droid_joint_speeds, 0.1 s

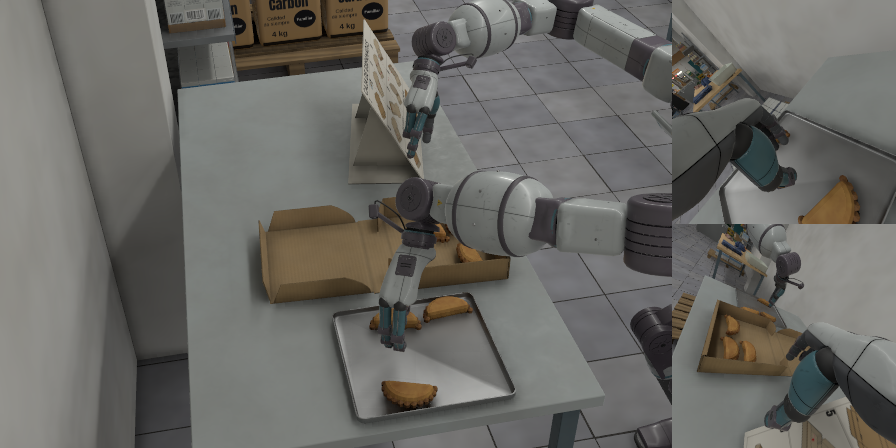R joints 133 78 -92 104 122 -53 -40, 712 -363 143, 12 19 -97, 53 82 22, 67, tips 21 -1 153, 22 118 154, 9 54 93. L joints 144 26 -117 84 74 -93 119, 892 177 75, 1 4 -100, -46 -89 -4, 44, tips 21 -26 153, 30 -90 155, 6 -90 155. Torso joints 289. Base. Camera 1154 1310 1195, -11 -79 -60, -98 17 -5

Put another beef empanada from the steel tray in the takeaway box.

[0.00, 0.00, 0.00, 0.00, 0.00, 0.00, 0.00, 0.44, 0.000, 0.000, 0.000, 0.000, 0.000, 0.000, 0.000, 0.000, 0.000, -0.11, -0.28, 0.08, -0.14, 0.13, -0.22, 0.28, 0.63, 0.000, 0.000, 0.000, 0.000, 0.000, 0.000, 0.000, 0.000, 0.000, -0.001, 0.000, 0.000, 0.00]
